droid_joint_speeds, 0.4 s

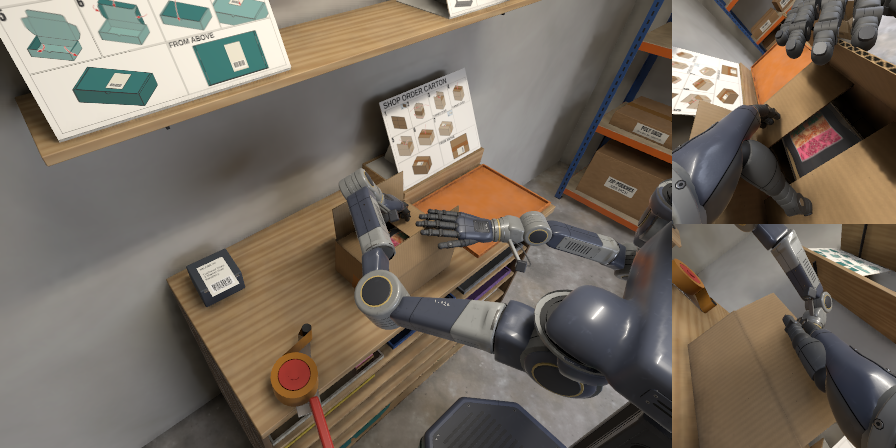R joints 78 32 -109 118 38 -25 -24, 457 -14 154, 61 36 -71, 35 68 65, 31, tips 56 104 75, 28 145 95, 5 154 102, -18 145 98, -40 122 87. L joints 16 74 -68 48 98 -78 -65, 593 36 136, 0 -2 -100, 1 100 -2, 96, tips 17 22 118, 21 -115 119, 3 -116 121, -12 -116 117, -28 -113 96. Torso joints 594. Base. Camera 74 648 932, 55 -45 -70, -63 -78 0

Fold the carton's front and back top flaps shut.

[-0.24, 0.18, -0.11, -0.51, 0.11, 0.80, -0.23, 0.70, 0.000, 0.000, 0.000, 0.000, -0.003, 0.003, 0.000, 0.000, 0.000, 0.000, 0.000, 0.000, 0.001, 0.002, -0.002, 0.00, 0.00, 0.00, 0.01, 0.00, 0.00, 0.01, 0.00, -0.001, -0.003, 0.000, 0.000, 0.000, 0.000, 0.000, 0.000, 0.000, 0.000, 0.000, 0.000, 0.000, 0.000, 0.000, -0.001, 0.000, 0.000, 0.000]
